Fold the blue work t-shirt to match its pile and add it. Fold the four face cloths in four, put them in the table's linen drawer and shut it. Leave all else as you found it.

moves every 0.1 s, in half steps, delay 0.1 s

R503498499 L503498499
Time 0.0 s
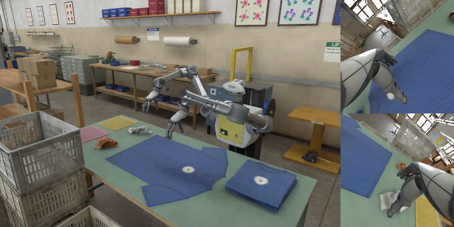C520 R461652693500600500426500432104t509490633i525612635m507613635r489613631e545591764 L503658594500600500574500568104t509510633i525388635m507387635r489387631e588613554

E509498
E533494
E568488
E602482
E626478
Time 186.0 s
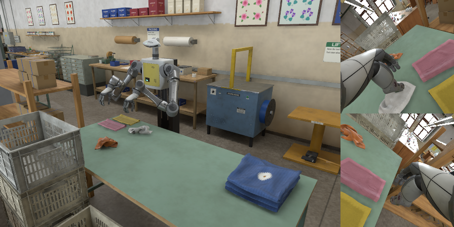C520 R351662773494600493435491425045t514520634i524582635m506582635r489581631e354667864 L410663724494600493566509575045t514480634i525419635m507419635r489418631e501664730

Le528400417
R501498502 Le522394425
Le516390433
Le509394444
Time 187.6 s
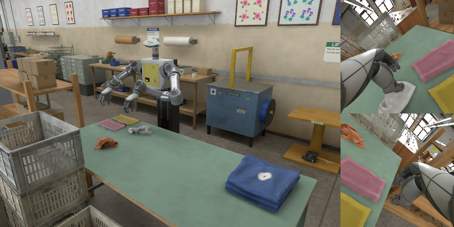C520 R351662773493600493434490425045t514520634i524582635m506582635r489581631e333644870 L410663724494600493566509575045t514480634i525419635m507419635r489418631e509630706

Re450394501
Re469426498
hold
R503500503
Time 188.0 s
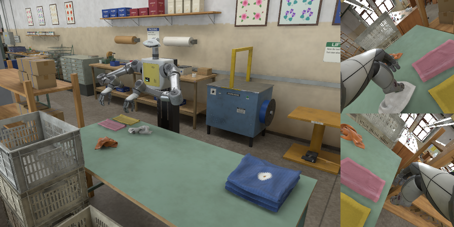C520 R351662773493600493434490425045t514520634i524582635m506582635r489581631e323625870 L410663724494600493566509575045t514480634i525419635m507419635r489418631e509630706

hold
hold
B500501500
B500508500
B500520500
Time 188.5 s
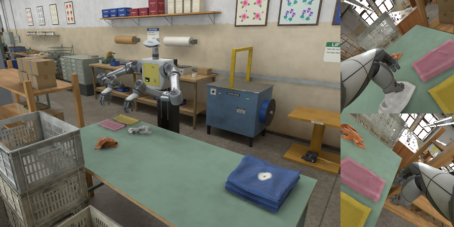C520 R351662773494600493434491425045t514520634i524582635m506582635r489581631e323624871 L410663724494600493566509575045t514480634i525419635m507419635r489418631e509630706

B500534500
B501547500
B501557500
B501563500
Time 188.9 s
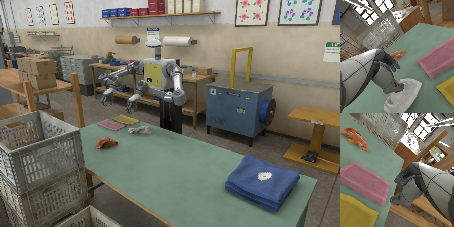C520 R359662765494600493434491425045t514520634i524582635m506582635r489581631e332624862 L419663716494600493566509575045t514480634i525419635m507419635r489418631e518630698

B500566501
B500565501
B500562500
B501555500
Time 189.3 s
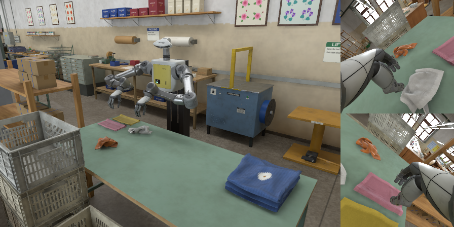C520 R377662749494600493435491425045t514520634i524582635m506582635r489581631e352624845 L437663700494600493566509575045t514480634i525419635m507419635r489418631e538630680

B501546500
B500534501
B500520500
hold
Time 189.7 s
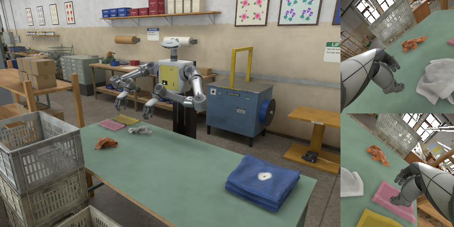C520 R394662734493600493435491425045t514520634i524582635m506582635r489581631e367624832 L454663685494600494566509575045t514480634i525419635m507419635r489418631e552630667

hold
hold
hold
hold
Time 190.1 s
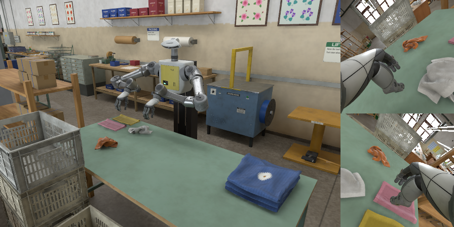C520 R395662733494600493435491425045t514520634i524582635m506582635r489581631e368624831 L455663684494600493566509575045t514480634i525419635m507419635r489418631e553630666

hold
hold
hold
R504502499500496500500t500503500i500499500r500499500 L500502506500498500500t500499500m500501500r500501500
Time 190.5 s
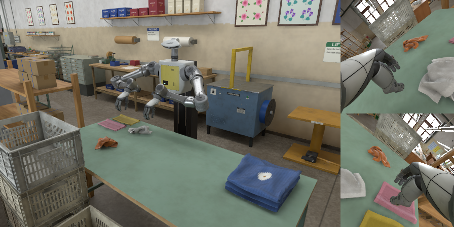C520 R396662733493600493435491425045t514520634i524582635m506582635r489581631e368624831 L456663684494600493566509575045t514480634i525419635m507419635r489418631e554630666

R509506495500492500500t501506500i500496500m501496501r500495500 L501506507500494500500t501495500i500504500m500504500r500504500
R515512487502484499500t501506500i500495500 L501512513502490499500m500505500r500505500
R521518479502476499500t501505500i500495500m500495500r500495500 L500518518502486499500t501496500i500504500m500505500r500505500
R526522475502470499500t500501500i500499500m500499500r500497500 L500522524502482499500t501496500i500504500m500504500r500504500
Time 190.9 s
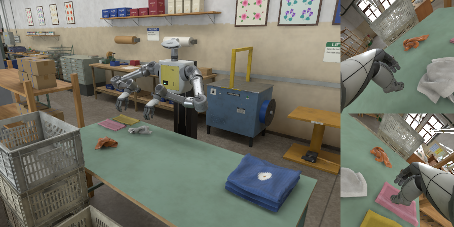C520 R397664731494600493439491421037t514525634i524578635m507579636r489577631e368625830 L455664685495600493563508577038t514476634i525422635m506422635r489422631e552632667

R527526473503468497500t500507498i500496499m500497499 L500524524503480497500i500501500m500501500
R529526472503466497500t500501500i500499500m500498500 L500526527503480497500t501487497i499506499m500503499
R529526472503466497500t500502500i500499500m500499500 L500526527503480497500t500499500i500502500m500501500
R532526472502466499500t500507498i500496499m500498499 L498526525502480499500t500496499i500503500m500502500
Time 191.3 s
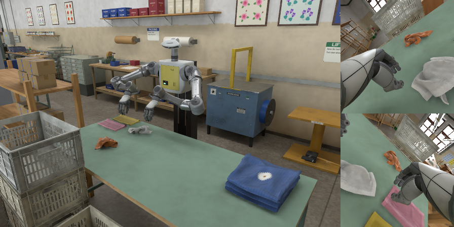C520 R402668726496600495455494411029t515530633i524575635m507576635r489575631e368625828 L455669689496600495553506584031t515472634i525425635m506425635r489426631e545639670

R532526472502468499500t500499500i501500500m500499500 L500524524502480499500t499506502i501499501m500500501
R527524473502468499500t499496501i500500501e500494476 L500524524503480497500t499504501
R524520476503472497500i500501501m500499501 L500522521503482497500m500499500e475522517
R518514481502480499500m500499500 L500516516502488499500e480504504
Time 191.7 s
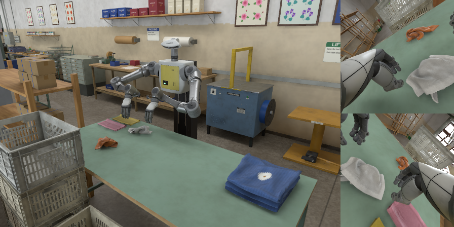C520 R408674720498600496477496403026t516532633i525573635m507574635r489574631e369626823 L455674694498600496541504591027t515470634i525427635m506427635r489426631e539646675

R515510490502486499500 L501508510500492500500e488490495
R507504496 L501504504e493488492
hold
hold
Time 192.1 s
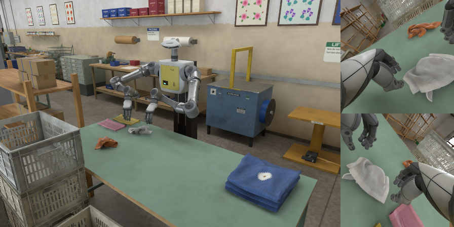C520 R411677717500600498491498400030t515528635i525574636m507573635r489574631e369625821 L454677697499600497533503594030t515473634i525427636m506426635r489426631e536646676

hold
hold
R503506500 L503506503t500498500i500502500m500502500r500501500
R506514498 L502514506500498500500t500497500m500501500r500502500
R507528496498500501500 L504528510500496500500t501491498i499505498m500502499
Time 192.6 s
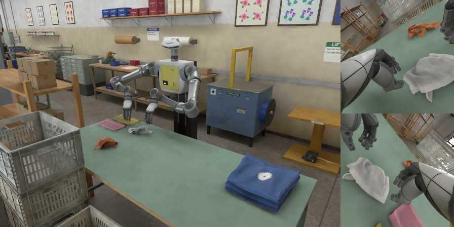C520 R411678717500600498491498400030t515528635i525574636m507573635r489574631e369625821 L455678697499600497533503594029t515472634i525427636m506426635r489426631e536646675

R509536495 L502536511500494500500t500499500i500501500m500501500
R509542495 L499542511
R509544495 L501544510501496502500
R507544496 L501544507501494502500m500501500e505516512
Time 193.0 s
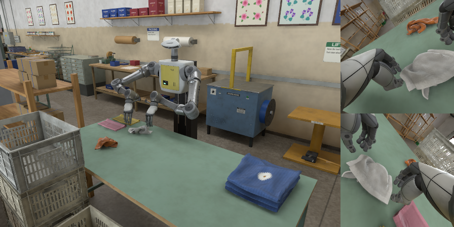C520 R412685716499600497491497400030t515528635i525574636m507573635r489574631e371631820 L455685699500600497530503595024t515469634i525429635m506428635r489428631e536650678

R506542498 L501544504e501514513
R506532500 L501534504500496500500e499510508
R506522500 L501522504
R504510502 L500508503
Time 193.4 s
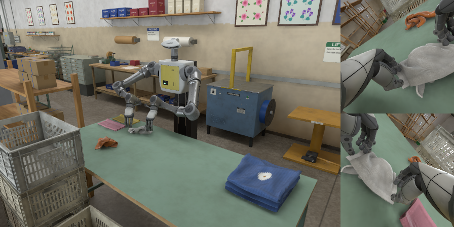C520 R413694715499600497491497400030t515528635i525574636m507573635r489574631e374636820 L454694699500600498527502596025t515470634i525429636m506429635r489428631e537653681

L501502502
hold
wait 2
R500500500 L501500502
R500506500 L501506502
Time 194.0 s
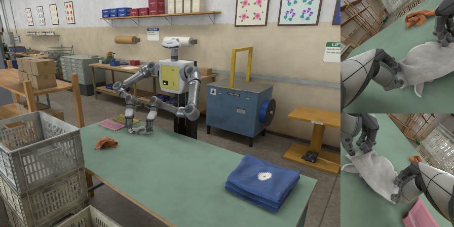C520 R414695715499600497491497400030t515528635i525574636m507573635r489574631e375637820 L454695700499600498526502596025t515470634i525429636m506429635r489428631e537654681

R503514500 L501514502
R503518500 L502518499
R501516502 L502516499
R501512502 L503512500
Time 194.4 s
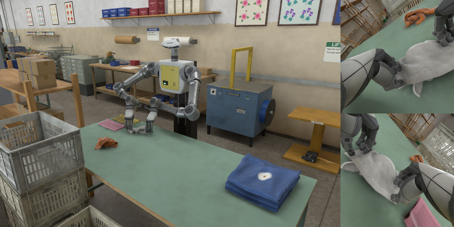C520 R413698715499600497491497400030t515528635i525574636m507573635r489574631e375639820 L454698700499600498526502596025t515470634i525429636m506429635r489428631e538654682

R501510502
Li499499500
L501506502i499499500
R501504502
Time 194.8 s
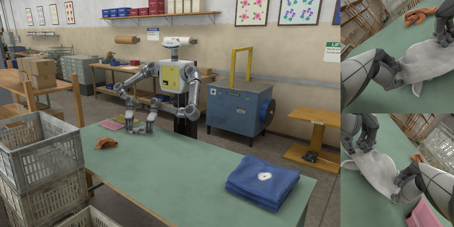C520 R413699715499600497491497400029t515528634i525574636m507573635r489574631e376640820 L454698700499600497526503596024t515470634i525429635m506429635r489428631e538655682

R501504502 L503504500
Lm500499501
L503504500
R501502502t500499500 Li500499501
Rm500501501
R501504502i501500500
hold
Rt500499500 Li501498500
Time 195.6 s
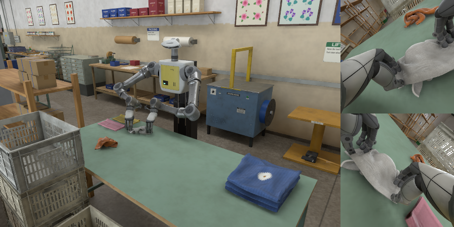C520 R413699715499600497491497400029t515528634i525573636m507574636r489574631e376640820 L454698700499600498526503596024t515470634i525430636m506429636r489428631e538655682

Rm500501500 Lt500501500
Lm500500499
hold
Rt500501500i499498500m500498500r500498500 Lt500499500i500500501m500502500r500501500
Rt501504500i499495500m500495500r500495500 Lt501496500i500503500m500504500r500504500
Ri500494500m500495500r500495500 Li500504500r500504500
Ri500494500m500495500r500495500 Lt501496500i500505500m500505500r500504500
Rt501504500i500494500m500495500r500495500 Lt501496500m500504500r500504500
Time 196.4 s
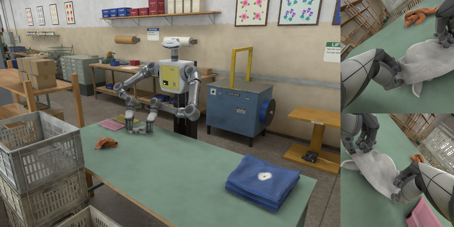C520 R413699715499600497491497400025t515529634i525570636m507571635r489571631e376640820 L454698700499600497526503596021t516468634i525430635m506432635r489430631e538655682

R501504502i500494500m500495500r500495500 Lt501496500i500505500m500504500r500504500
Rt501504501i500494500m500495500r500495500 Lt501496500i500506500m500505500r500504500
Rt501504500i500493499m500495500r500495500 Lt501496500i500502500m500505500r500504500
Rt501505500i500493499m500495500r500494500 Lt501496500m500505500r500504500
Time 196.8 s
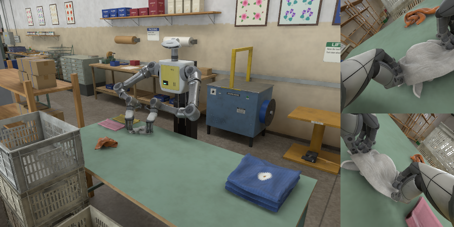C520 R413699715499600497491497400014t516533634i525563636m507564635r489564632e376640820 L454698699499600497526503596011t516463634i526435636m506437635r489436631e538655682

Rt501507500i500494500m500495500r500494500 Lt501496500m500505500r500505500
Ri500495500m500495500r500494500 Lt501496500m500505500r500505500
Rt501507500i499494499m500495500r500494500 L501504502t501495500i499500500m500505500r500505500
Rt501503499m500494500r500495500 Lt501495500m500506500r500505500
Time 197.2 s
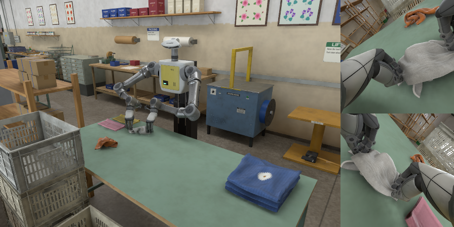C520 R414699715499600497491497400004t516536635i526556636m507558636r489557632e376640820 L454698699499600497526503596005t517459635i525435636m506443636r489442631e538655682

R500504500t501506498i499498499m500498499 Lt501494500m500506499r500505500
Rt502518495i498491497m499495497 Lt501493499m500503498r500504500
Rt504530489i496486494m499493495 Lt501490497i500506499m499506497r500502500
Rt505538484i495482492m499490495 Lt503478491i499512496m499510495
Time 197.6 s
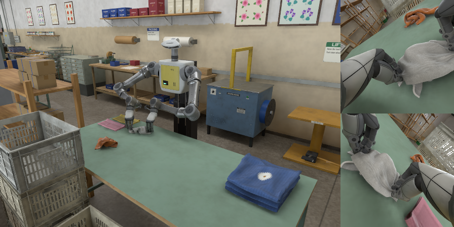C520 R413699715499600497491497400002t516536635i525553635m507555636r489552632e376640820 L454698700499600498526503596002t517458636i525435636m507444637r489448631e538655682

R501504502t505536484 Lt504469485i498518493m499513494
Rt505536484 Lt504467484i497517493m499513493
Rt505536484 Lt504467484
Rt505536484 L503506500t504469485
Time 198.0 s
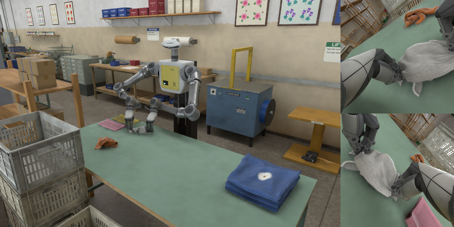C520 R413699715499600497491497400000t516538635i526553635m506554635r489552632e376640820 L454698700499600498526503596000t518455635i525438635m507445637r489448631e538655682

R501504502t505536484 Lt504469484
Rt505536484 Lt504469485
Rt505536484 Lt504469485
R501506502t505536484 Lt504469485
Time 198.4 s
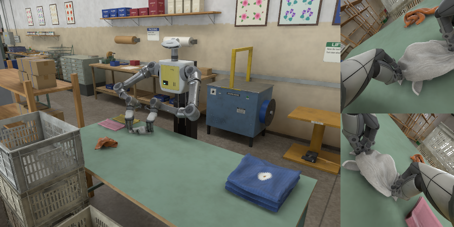C520 R413699715499600497491497400000t516539635i526553635m506554635r489552632e376640820 L454698700499600498526503596000t518454634i524438635m506449635r489448631e538655682

Rt505536484 L503506500t504469485
R501504502t505536484 Lt504469485
Rt505536484 Lt504469485
Rt505536484 Lt504469485
Rt505536484 Lt504469485
Rt505536484 Lt504469485
Rt505536484 L503504500t504469485
Rt505536484 Lt504469485
Rt505536484 Lt504469485
Rt505536484 Lt504469485
Rt505536484 Lt504469485
Rt505536484 Lt504469485
Rt505536484 Lt504469485
R501502502t505536484 L503502500t504469485
R501496502t505536484 L503496500t504469485
R500486500502502499500t505536484 L504488499502502499500t504469485
R501476502t505536484 L504478499t504470485
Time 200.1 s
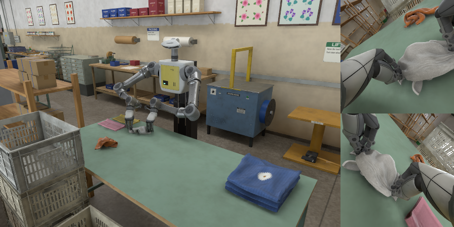C520 R413698715499600497491497400000t517539635i526554636m506554635r489552632e376640820 L454698700499600498526502596000t518453634i524438635m506450634r489448631e538655682

R501462502503504500500t505536484 L504466499502504499500t504470485
R503454503504506499500t505536484 L504456499504506499500t504470485
R501446502507508499500t505536484 L506450495506508498500t504470485e500472479
R504444502507512499500t505536484 L506446492506510498500t504470485e504468475
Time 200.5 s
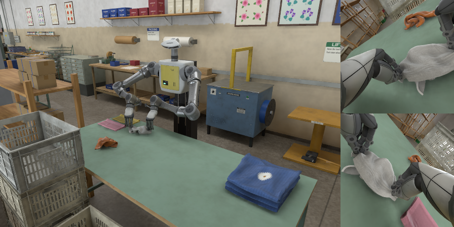C520 R413692715500600499488499401000t517539635i526554636m506554635r489552632e374636819 L455692699500600500529500596000t518453634i524437635m506451634r489448631e538653680

R507442502507514499500t505536484m500490495 L508444488506510498500t504470485e508464472
R510444505510516499500t505536484 L511444485507512496500t504470485
R512444505510518499500t505536484 L511444482507514496500t504470485
R514444504509520498500t505536484m498490495 L513444481510514496500t504470485
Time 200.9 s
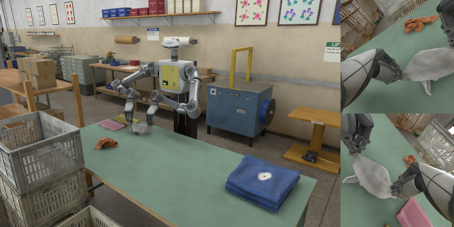C520 R414681716501600504479505402000t517539635i526553635m508554635r489552632e372630814 L456681697502600504536495593000t518453634i524437635m506451634r489448631e540646675

R515446505509520498500t505536484i494481491e497470463 L514444482510514496500t504470485
R515444505510518496500t505536484 L512444484509514495500t504470485e518440466
R515446505510518496500t505536484i494481491 L514444485507514496500t504470485e517424461
R514446507510518496500t505536484 L512444487507512496500t504470485e517426464
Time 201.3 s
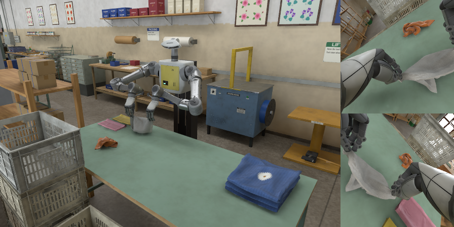C520 R417671717504599509467510406000t517539635i525554636m507555636r489552632e371624808 L458671694505599510544489589000t518453634i524437635m506451634r489448631e544637669

R515446508509518498500t505536484 L514444488509512495500t504470485e516428470
R515444508509516498500t505536484 L512444489509512495500t504470485e516422473
R518444508510516496500t505535484 L513444491509512495500t503470485e517428477
R518446508509518495500t505535484 L513446491509512495500t503470485
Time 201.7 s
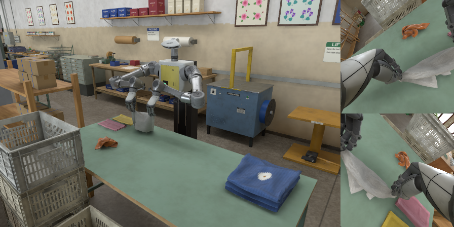C520 R420659718508598515454517413000t517540635i526554636m507555636r489552632e371618801 L461659691510598515553482583000t518453634i524437635m506451634r489448631e547621663

R518444508509518495500t505535484 L513446491509512495500t503470485
R518446511509516495500t505535484e501448470 L513446491508512493500t503471485
R518450511509516495500t505535484e496430474 L513448494508510493500t503471485
R518454511509516495500t505535484e493426483 L513452494506508495500t503471485
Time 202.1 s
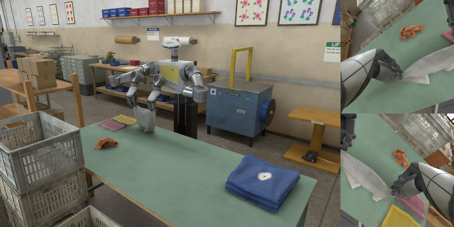C520 R424648720514597520445524420000t517540635i526554636m507555636r489552632e371611795 L464648689515597520559475577000t518452634i524437635m506451634r489448631e551610660

R516460510506512495500t505535484e497442487 L510462496506508495500t503471485
R512468508505508496500t505535484e499454490 L507468496505506496500t503471485
R508480506503506497500t505535484e497466497 L504478499503504497500t503471485
R504488505t505535484e497468500 L503486500502502499500t503471485
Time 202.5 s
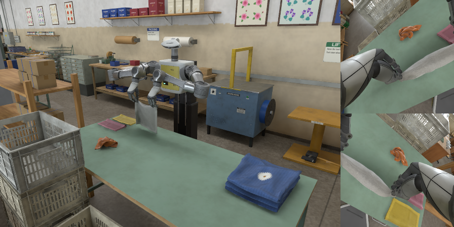C520 R427640721519596523439530427000t517540635i526554636m507555636r489552632e371598792 L467640688520595523562470573000t518452634i524437635m506451634r489448631e553604659

R503492503502502499500t505535484e500480497 Lt503471485
Rt505535484 Lt503471485
Rt505535484 Lt503471485
Rt505535484 Lt503471485
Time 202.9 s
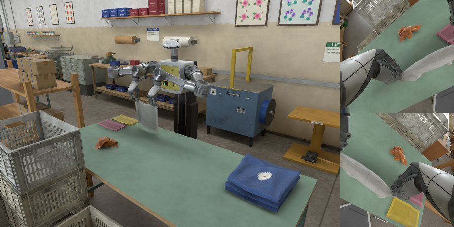C520 R428638722520595523437531428000t517540635i526554636m507555636r489552632e371593791 L467638687520595523562469572000t518452634i524437635m506451634r489448631e553603659

Rt505535484 Lt503471485
Rt505535484 Lt503471485
Rt505535484 L501498504t503471485
Rt505535484 Lt503471485
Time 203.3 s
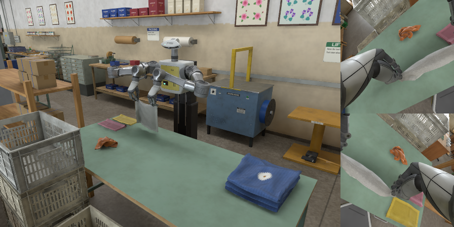C520 R428638722521595523438531428000t517540635i526554636m507555636r489552632e371593791 L467638687520595523562469572000t518452634i524437635m506451634r489448631e553603659

Rt505535484 L501498504t503471485
Rt505535484 Lt503471485
Rt505535484 Lt503471485
Rt505535484 Lt503471485
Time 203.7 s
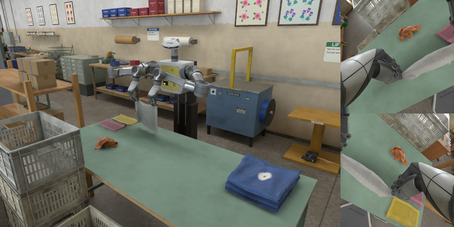C520 R428638722521595523438531428000t517540635i526554636m507555636r489552632e371593791 L467638688520595523562469572000t518452634i524437635m506451634r489448631e553603659

Rt505535484 Lt503471485
Rt505535484 Lt503471485
Rt505535484 Lt503471485
Rt505535484 Lt503471485
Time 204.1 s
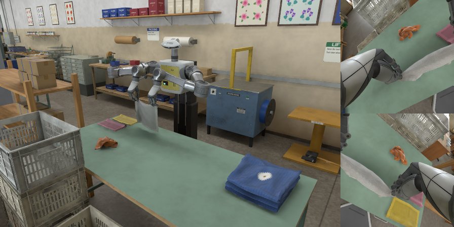C520 R428638722521595523438531428000t517540635i526554636m507555636r489552632e371594791 L467638688520595523562469572000t518452634i524437635m506451634r489448631e553603659

Rt505535484 Lt503471485
Rt505535484 Lt503471485
Rt505535484 Lt503471485
Rt505535484 Lt503471485
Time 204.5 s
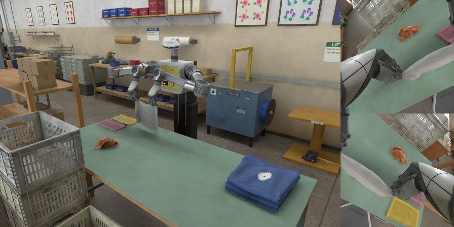C520 R428638722521595523438531428000t517540635i526554636m507555636r489552632e371594791 L467638688520595523562469572000t518452634i524437635m506451634r489448631e553603659

Rt505535484 Lt503471485
Rt505535484 Lt503471485
Rt505535484 Lt503471485
Rt505535484 Lt503471485
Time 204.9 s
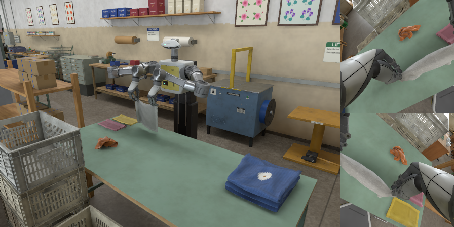C520 R428638722521595523438531428000t517540635i526554636m507555636r489552632e371594791 L467638687520595523562469572000t518452634i524437635m506451634r489448631e553603659

Rt505535484 Lt503471485
Rt505535484 Lt503471485
Rt505535484 Lt503471485
Rt505535484 Lt503471485
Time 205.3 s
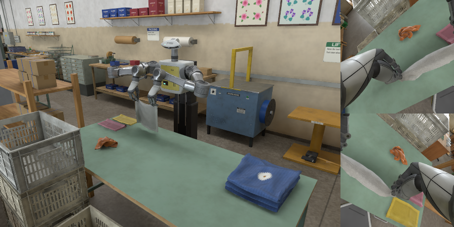C520 R428638722521595523438531428000t517540635i526554636m507555636r489552632e371594791 L467638687520595523562469572000t518452634i524437635m506451634r489448631e553603659

Rt505535484 Lt503471485
Rt505535484 Lt503471485
Rt505535484 Lt503471485
Rt505535484 Lt503471485
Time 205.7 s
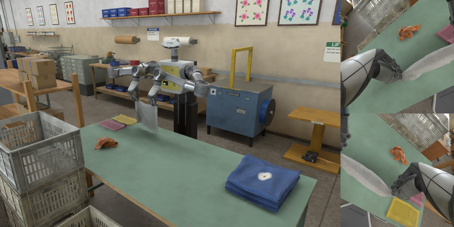C520 R428638722521595523438531428000t517540635i526554636m507555636r489552632e371594791 L467638687520595523562469572000t518452634i524437635m506451634r489448631e553603659

Rt505535484 Lt503471485
Rt505535484 Lt503471485
Rt505535484 Lt503471485
R504500507502500499500t505535484 L504498505502500499500t503471485
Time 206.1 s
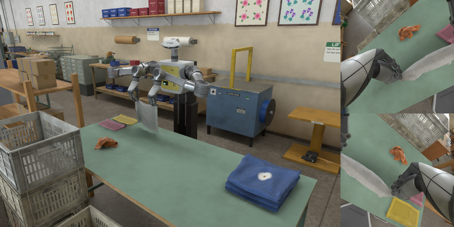C520 R428638722521595523438531428000t517540635i526554636m507555636r489552632e371594791 L467638687520595523562469572000t518452634i524437635m506451634r489448631e553603659

R508500512505500496500t505535484 L508500509505500496500t503471485
R513502518508500493500t505535484 L516502515509500492500t503471485
R518504521512500489500t505535484 L523504520512502489500t503471485
R521510524515500487500t505535484 L524508521515502487500t503471485
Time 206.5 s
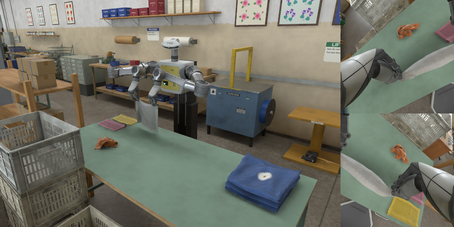C520 R429639723523594526438535429000t517540635i526554636m507555636r489552632e370594792 L469639689523594526561465571000t518452634i524437635m506451634r489448631e553602659

R521516524515502487500t505535484 L523514520515500487500t503471485
R513524515511502491500t505536484 L513524512511500491500t503471485
R504530505t505536484 L504530505t503471485
R495538494t505536484 L493538495502500499500t503471485
